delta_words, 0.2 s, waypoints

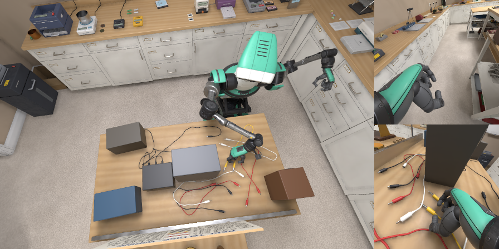R 250 1086 232, 0 91 -42, -100 2 4, 14, tips 17 26 106, 17 68 108, 6 44 74, -10 40 66, -21 39 60. L 834 966 700, -36 88 -31, -66 0 75, 14, tips 17 -26 106, 17 -68 108, 6 -43 74, -10 -40 66, -22 -39 59. Base. Camera 1110, -5 90 43, 100 5 0

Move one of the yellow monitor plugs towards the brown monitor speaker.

R left 3 down 12 near 7 tipaway 1 cw 1 close 1t501500500i500500500m500500501r500500501l500500500 L right 0t500500500i500500500m500500500r500499500l500500500 B500500500
